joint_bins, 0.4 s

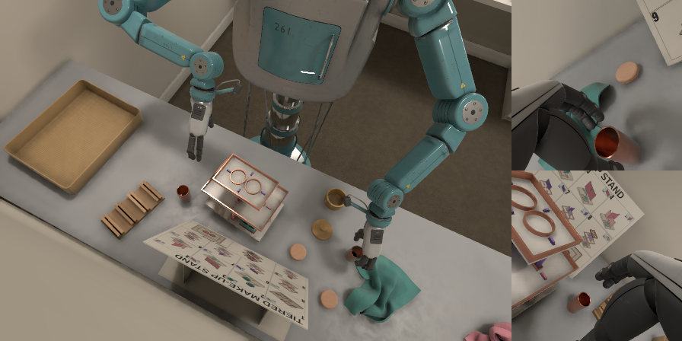R joints 50 52 -81 132 18 -82 82, 371 -180 215, -1 0 -100, 100 0 -1, 96, tips 15 -13 123, 24 106 124, 6 106 126. L joints 36 48 -64 81 19 -48 71, 495 359 75, 0 0 -100, -95 -32 0, 56, tips 15 -11 125, 24 -82 126, 7 -82 125. Torso joints 471. Base. Camera 798 73 1009, -43 -9 -90, -31 95 6

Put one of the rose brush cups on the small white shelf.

128 128 128 128 128 128 128 255 128 128 128 128 128 128 128 128 128 128 119 121 109 122 141 133 114 128 126 128 128 133 128 128 132 128 128 128 128 128
